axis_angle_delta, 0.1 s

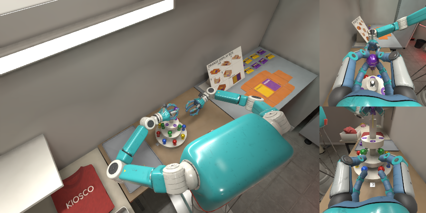R 448 -81 166, -17 97 -17, 72 0 -70, 44, tips 0 -29 123, 29 0 123, 0 29 123, -29 0 123. L 424 45 286, 17 -96 -20, -67 -26 69, 24, tips 0 18 123, 18 0 123, 0 -19 122, -19 0 122. Base. Camera -134 410 1163, 56 -26 -79, -45 -89 -3

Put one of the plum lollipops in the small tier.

right position: 0.0 0.0 0.0; gripper: 4.4; thumb: 0.0 0.0 0.0; index: 0.0 0.0 0.0; middle: 0.0 0.0 0.0; ring: 0.0 0.0 0.0
left position: 0.1 0.1 -0.1; rotation: 0.79 -0.53 -0.31 0.1; gripper: 0.9; thumb: 0.0 -1.3 -0.6; index: -2.0 0.0 -1.0; middle: 0.0 1.8 -0.9; ring: 1.9 0.0 -1.0
base: 0.0 0.0 0.0
